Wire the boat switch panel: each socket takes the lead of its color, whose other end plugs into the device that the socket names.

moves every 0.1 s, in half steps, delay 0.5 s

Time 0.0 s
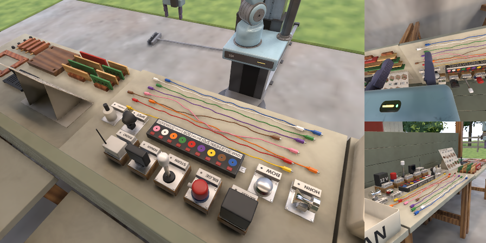C550 R487620513500600501586500449072e559535535

hold
R500506500
R500518500e500518500
R500534500e500536500
R500546500e500544500
R500550500e497542500
R500546500e499542499
R500544500e500542500
R500540500e500542500
R500532500e504540502
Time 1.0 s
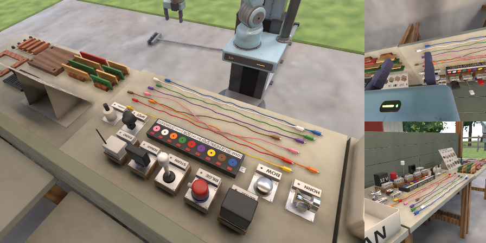C550 R487626513500600501586500449072e558539535

R500516500e505528503
hold
R500500500
hold
hold
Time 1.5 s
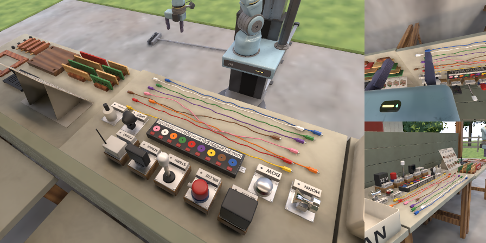C550 R487639513500600501586500449072e558553535

R475500490504502510460
R446496478507504523460
R416492462509504535460
R397486450507506544468
R389480435504504550500
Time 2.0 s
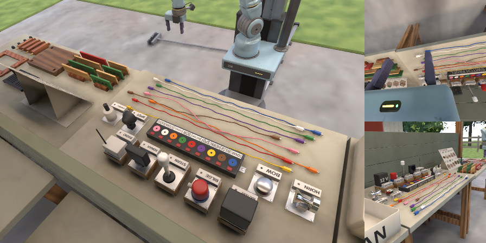C550 R487639513500600501586500449072e559554535

R393474424498502552500
R400468412491498550500
R412464401489496548500
R426462392485492546500
R437462384482488543500
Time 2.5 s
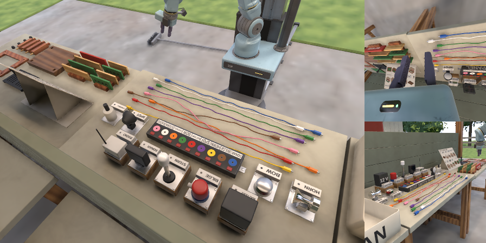C550 R465636501468594507579531447028e552557528

R452460382481486539500
R463460375478482536500
R478462370475478533500
R491464369476476527500
R506466369477476523500
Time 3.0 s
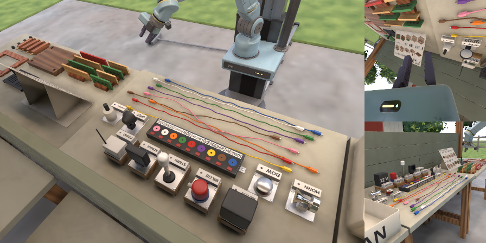C550 R443627474432573495563555446028e546563514

R515468369476474521500
R528472368478470517500
R537476373479468513500
R547480378480468510500
R558484379483466507500
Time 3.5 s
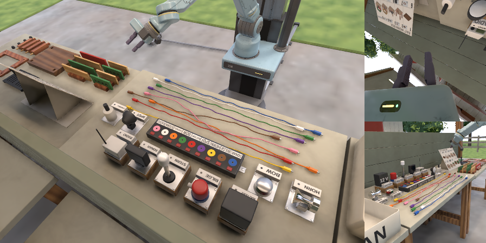C550 R438618443419551470558560445028e546568503

R566488382486464505500
R573490387486464502500
R580498394489464499500
R587502399492464500500
R581506417495468497500
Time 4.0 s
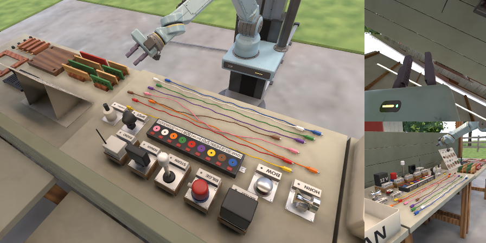C550 R450612405429531437567557453028e546575490

R576508429497472497500
R570508440499474496500
R567512449502476496500
R561512457502480496500
R562512458502480496500
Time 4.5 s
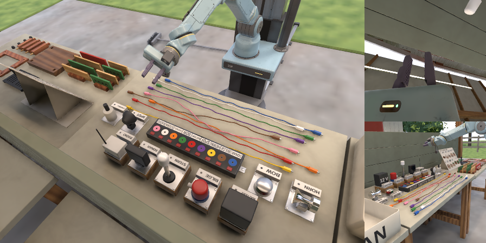C550 R471611377453525415580553472028e539581488

R574516453503476495500
R584522450505472493500e461558481
R604528445509468492500e476562467
R619534447512466492500e488562460
R616538456515468492500e500558455
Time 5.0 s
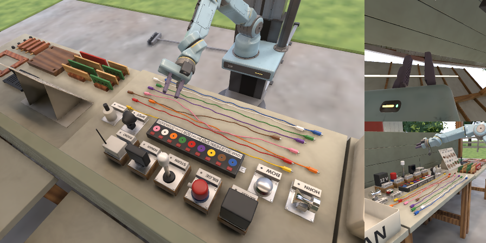C550 R490614363473527407586550490028e528589489

R620542460517468493500
R622546466520470493500
R622552475523470493500
R621552483524472494500
R618558489529474496500
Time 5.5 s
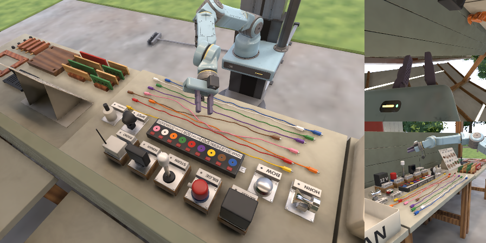C550 R517622350502536407589543518028e523605480

R619558496531474499500
R617562503533476500500
R614566511537478505500
R610572515542480508500
R598578514539484511500
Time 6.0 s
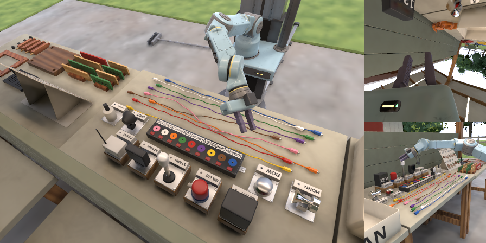C550 R550637344527555421582530549028e534614466

R580586509529488509500
R554590500517494507500
R525586489
R505570485
R499548487
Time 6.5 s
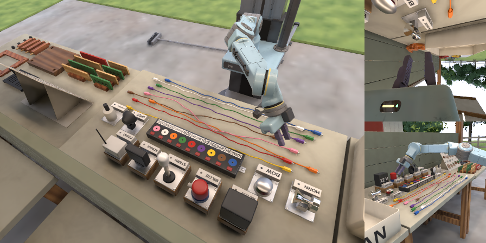C550 R578653346537577448570514570028e550618456

R500528492
R497510497500500500500
hold
R500500500
hold
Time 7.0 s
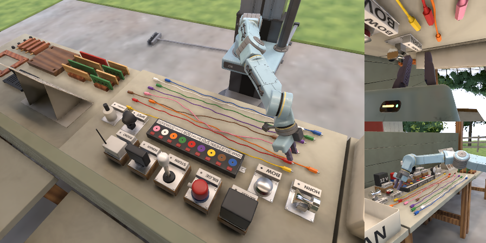C550 R588675345536584458566509574028e563632448

R499508499
R496524496500502500500
R495542494500504500500
R496554493500504500500
R496556496500504500500
R497548497
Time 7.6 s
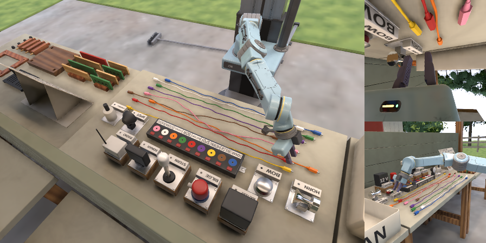C550 R587677344536584458566509574028e564633447

R497534500500502500500e492526497
R499524499e497520497
R499514499
hold
hold
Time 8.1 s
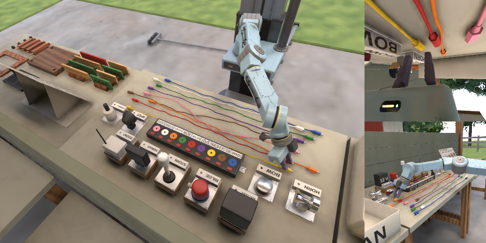C550 R586688343534584458568509573028e564639447

R500506500500500500472
hold
hold
hold
hold
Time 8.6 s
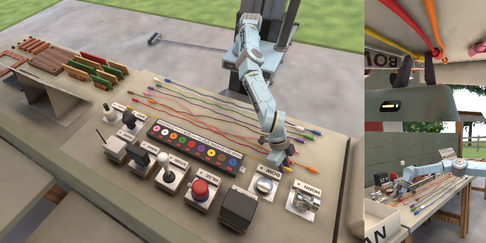C550 R586693343534584457569509572028e563643446

hold
hold
hold
R503484503500498503500
R504466504500492508500
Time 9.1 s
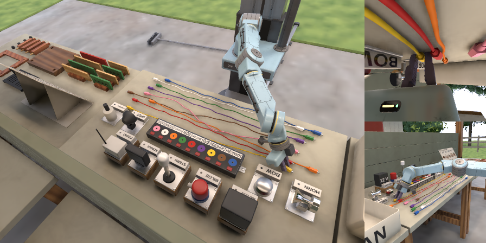C550 R586693343534583457569509572015e563643446

R500466503493480522500
R499482499490470533500
R499490499488464538500
R499488496486464539500
R495488494488464540500
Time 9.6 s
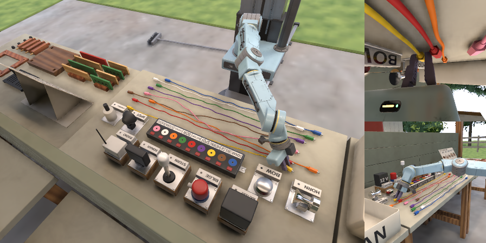C550 R586690343533584457567511574015e563640447

R496490493488464540500
R499490490486464539500
R498488489486464539500
R498492486489464539500
R497492484488464538500
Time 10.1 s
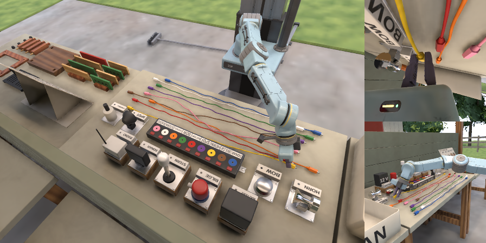C550 R586686343517588456532537587015e567635446

R498490483486464539500
R495490483486464539500
R500490482486464539500
R498490483486464539500
R500490484486464539500
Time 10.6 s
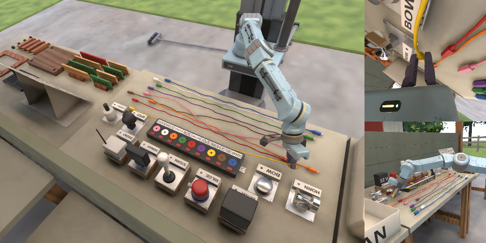C550 R585683339502586449485551585015e572633446

R498492486486464539500e492492500
R498492486488464540500e493494501
R500490484488464538500e494494502
R502490485488464538500e494494502
R498490486486464539500
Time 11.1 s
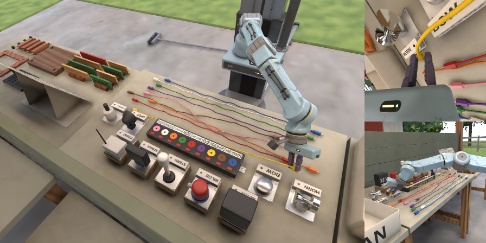C550 R585680335491577437440546565015e573630447

R498492486486464539500
R500492484488466538500
R500492479490470533500
R500490473491476526500
R499492469495486515500
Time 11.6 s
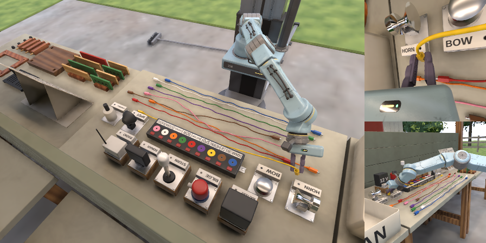C550 R585678331489565425409524534015e571628447

R498496470
R500500482500498500500
hold
R500498500
hold
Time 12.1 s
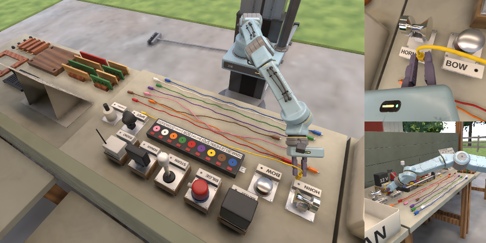C550 R585676325492556418401501510015e571630447

hold
R508512503
R514522506
R510520505
R504512502
R500512500
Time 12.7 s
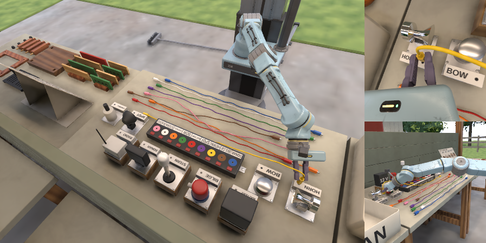C550 R584675322493556417400500509015e576638445

R500514500
R500516500
R500522500
hold
hold
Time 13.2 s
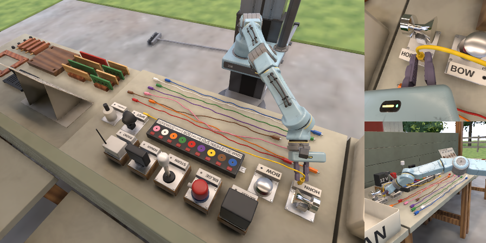C550 R586679323493556417400500509015e576638445

hold
R499522499
R499526499
R499532499
R499534499
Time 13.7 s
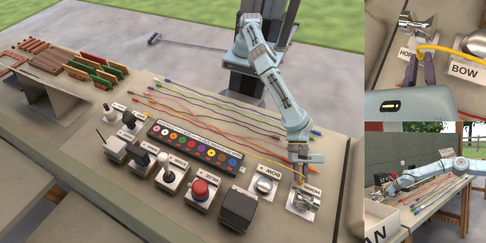C550 R587681323493555417400500508015e575639445

R499532499
hold
hold
R500520500
R500514500
R500506500
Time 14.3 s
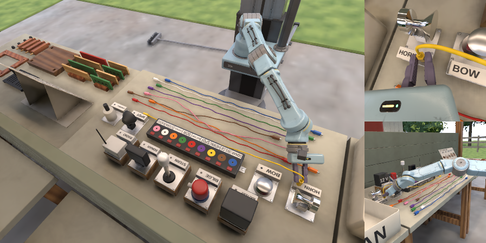C550 R587682323494555416400501508015e575639445

R500498500
hold
hold
hold
hold
R499496501
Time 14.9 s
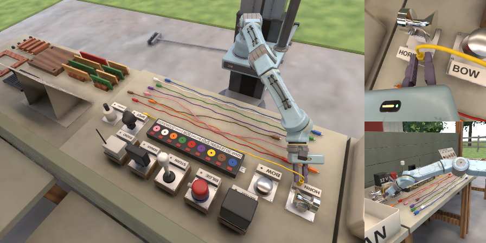C550 R587682323493556417400500508015e576639445

hold
hold
R499496501500500500510
R499496501500500500508
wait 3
R498502504
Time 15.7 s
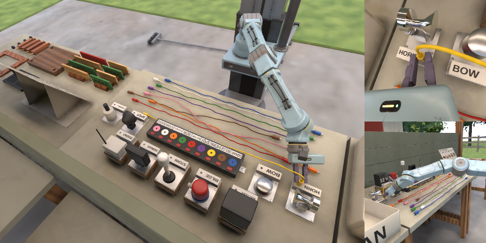C550 R586682323493556417400500509018e576639445

R498500515
R500494530
R508478536506502500500
R518458532518502500500
R528440537531500496495
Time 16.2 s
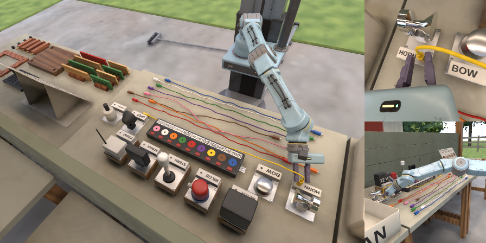C550 R586681323493556417400500509023e576639445

R535426552543500494500
R529430557543498494500
R517456544530496498500
R498480528518498500500
R493488522513500499500
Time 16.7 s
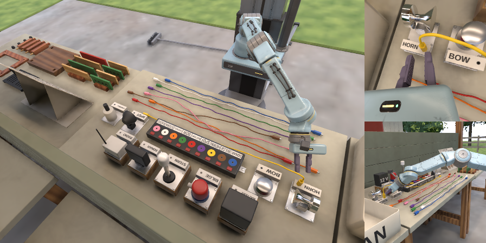C550 R589675330492563423400499510023e572626448

R493486522513500499500
R493486522513500499500
R499488523513498499500e493494504
R499490523513498499500e480510502
R484488515507500502500e469518498
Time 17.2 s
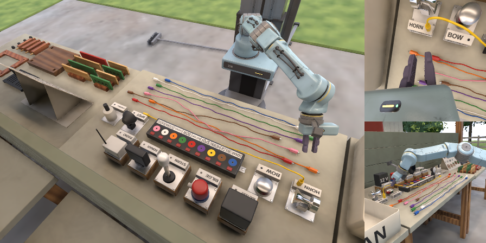C550 R592662342495582443400500508018e574616451

R447486488492504512500e467514502
R414484467477508523500e470506502
R392484454468508531500
R378480450465504536500
R375470453465500539500
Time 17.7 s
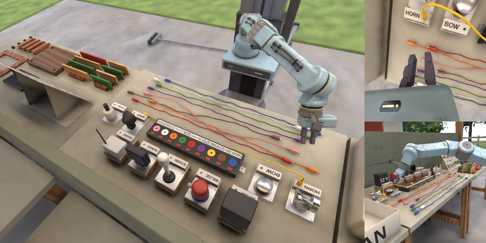C550 R591659347496588452400499507018e572615451

R375464456465498542500
R375458461465492545500e456512507
R377456467469484546500
R382456476473478548500
R395458484479472551500
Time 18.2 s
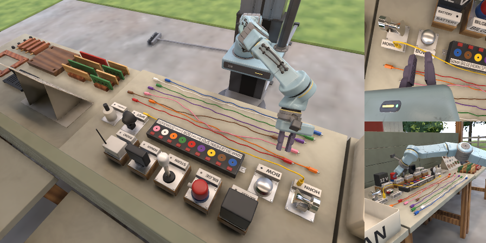C550 R565654337473570434404477514018e564617452

R405470496489468550500
R416482505497468545500
R447492507502476530500
R471500507503486516500
R487504506504490510500
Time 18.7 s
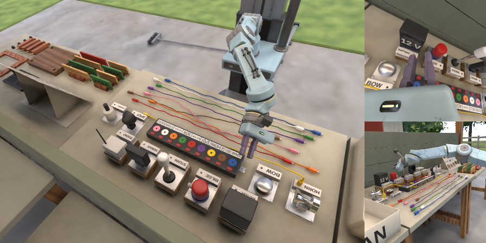C550 R533643329462534414419443513018e552620454

R485504508505492509500
R487508506507494507500e504488502
R491510505505494506500e521478497
R491502505501496504500e529476496
R493498504500498503500e519486497
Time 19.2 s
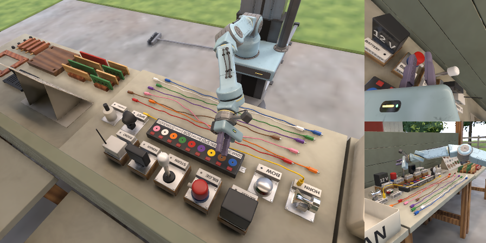C550 R518640330474523406437422498018e541621459

hold
hold
R500500500
hold
hold
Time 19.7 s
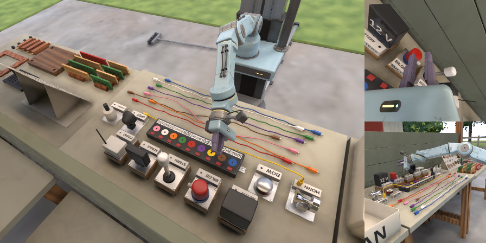C550 R515641331478525406443418492018e544617459

hold
hold
R500502500
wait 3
R514494498491482492500
R530488498482464486500
R537494505491456490500
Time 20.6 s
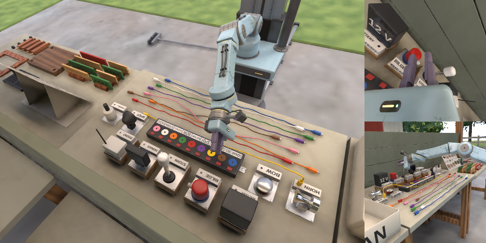C550 R514641331478525406443418492018e544617459

R546502513501452499500
R527522530515454508500
R487552554530460519500
R455572572541468528500
R434574580545478530500
R423570582547488528500
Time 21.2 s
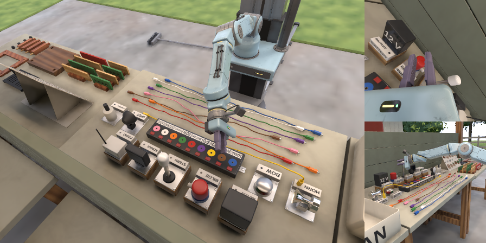C550 R521640332504520402441422482018e541617460

R419560583545494527500
R413552586545498527500
R410544588545502527500
R410536588544506525500
R408524592542510527500
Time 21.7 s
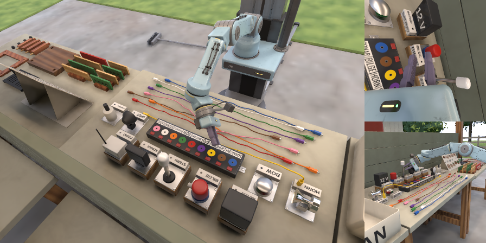C550 R515653346525548416464424446018e537616463

R408516595540510526500
R411506595538512525500
R411498598538514525500
R413490598540516526500
R416484601540518526500
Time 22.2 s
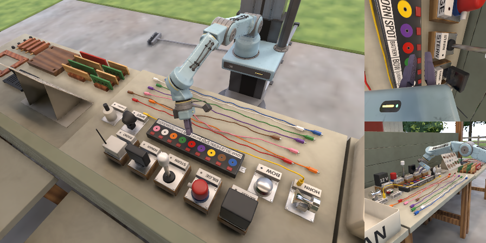C550 R490667372507584447481449416018e533615466

R419480599540520526500
R429498582534518523500
R439538554523512517500
R456568523512506508500e485558489
R474570501504502504500
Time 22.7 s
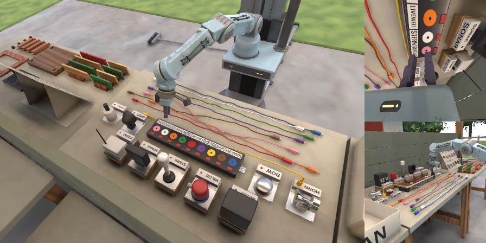C550 R468667395483596477479474406018e532613468

R488558489
R494542490
R493526495
R499510499500500500500
hold
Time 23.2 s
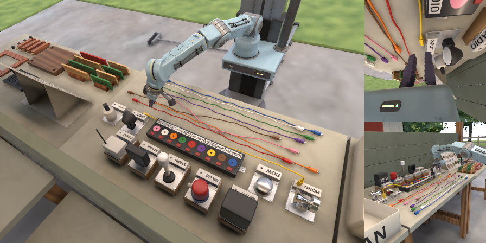C550 R450674413465594505470494405018e527624466

hold
hold
R497520500500498500500
R497540500501496499500
R497550500501496499500
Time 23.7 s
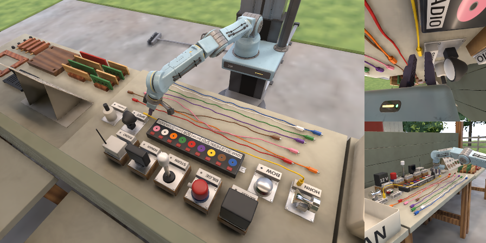C550 R449682412465593505470493405018e525629466

R500542500
R500532500500498500500
R500522500
R500512500
R499512499499500499482
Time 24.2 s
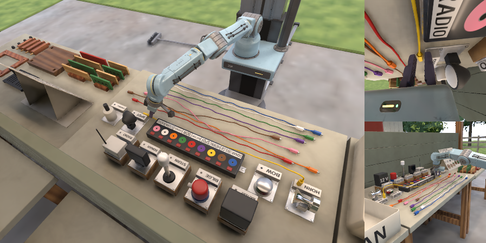C550 R448688412465594505471494404018e525631465

hold
hold
R499512496
hold
hold
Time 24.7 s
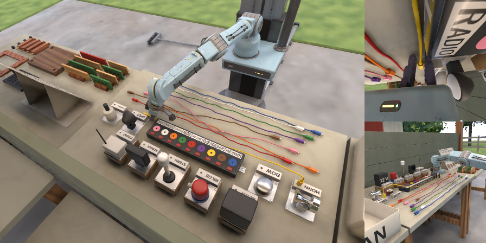C550 R448692412465594505473495404018e526634465

hold
hold
hold
R506496500
R515486508
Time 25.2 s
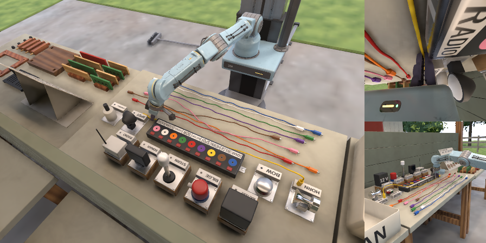C550 R449693412465594505473495404002e526634465

R524486518500500500500
R528494526
R524508521
R515514511500500500515
R504512504
hold
